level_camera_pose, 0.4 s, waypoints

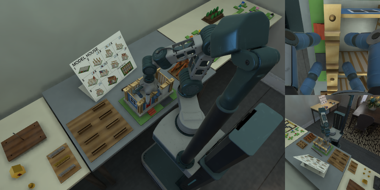R 33 869 587, 1 100 1, 8 -1 100, 63, tips 0 -41 157, 41 0 157, 0 41 157, -41 0 157. Base. Camera 1819, 0 82 57, 100 0 0
R508717397501600501508499600063t500500500i500500500m500500500r500500500 B500500500

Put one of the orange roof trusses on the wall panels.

R511708400501600501502499600033t500517500i483500500m500484500r516500500
